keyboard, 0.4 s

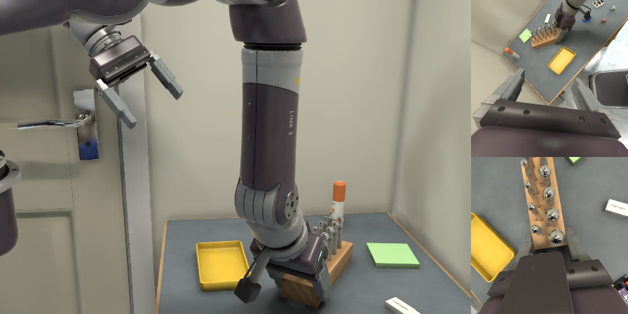R 105 406 656, 30 83 48, 86 -1 -52, 60. L -144 162 838, 63 73 -26, -70 39 -60, 94. Camera 1233, 0 29 96, 100 0 0

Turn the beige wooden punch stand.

R> a12 f1 s8 e11 x10
